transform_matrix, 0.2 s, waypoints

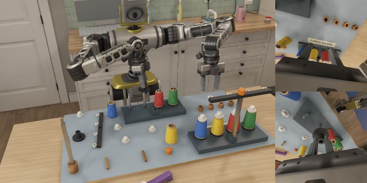R 329 -20 1064, 8 14 -99, -87 50 0, 22. L 471 260 1074, 10 0 -99, 0 100 0, 56. Base. Camera 1401 -266 1652, -85 17 -50, 22 98 -4
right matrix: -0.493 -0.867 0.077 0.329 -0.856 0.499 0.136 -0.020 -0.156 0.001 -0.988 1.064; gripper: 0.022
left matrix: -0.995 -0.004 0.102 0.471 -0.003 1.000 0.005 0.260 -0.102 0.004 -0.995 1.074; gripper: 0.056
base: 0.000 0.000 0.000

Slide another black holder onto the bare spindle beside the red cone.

right matrix: -0.492 -0.867 0.077 0.327 -0.857 0.498 0.136 -0.020 -0.156 0.001 -0.988 1.053; gripper: 0.014
